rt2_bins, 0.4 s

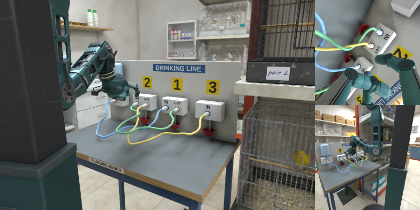R 427 -64 1048, 78 -29 -56, 53 -19 83, 38, tips 0 30 107, 22 13 152, -22 13 153. Base. Camera -443 -371 1236, 95 21 -24, 21 -98 -2

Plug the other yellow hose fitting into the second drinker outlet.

0 110 133 139 126 118 128 190 128 128 128 128 128 128 128 128 128 128 128 128
